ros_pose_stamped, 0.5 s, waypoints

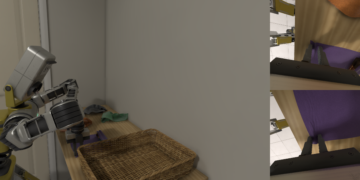R 294 -151 13, 0 0 -100, 100 5 0, 19. L 281 26 13, 0 0 -100, 100 6 0, 19. Base. Camera 181 -1028 532, 43 88 -21, 90 -43 4
right_pose: {position: {x: 0.2941, y: -0.1514, z: 0.0132}, orientation: {x: 0.688, y: 0.726, z: 0.001, w: 0.001}}
right_gripper: {position: 0.0190}
left_pose: {position: {x: 0.2815, y: 0.0256, z: 0.0132}, orientation: {x: 0.686, y: 0.727, z: 0.000, w: 0.001}}
left_gripper: {position: 0.0189}
base: {forward: 0.0000, left: 0.0000, turn_left: 0.000}

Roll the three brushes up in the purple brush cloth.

right_pose: {position: {x: 0.3003, y: -0.1516, z: 0.0111}, orientation: {x: 0.687, y: 0.727, z: 0.001, w: 0.001}}
right_gripper: {position: 0.0062}
left_pose: {position: {x: 0.2878, y: 0.0256, z: 0.0112}, orientation: {x: 0.687, y: 0.727, z: 0.002, w: -0.002}}
left_gripper: {position: 0.0059}
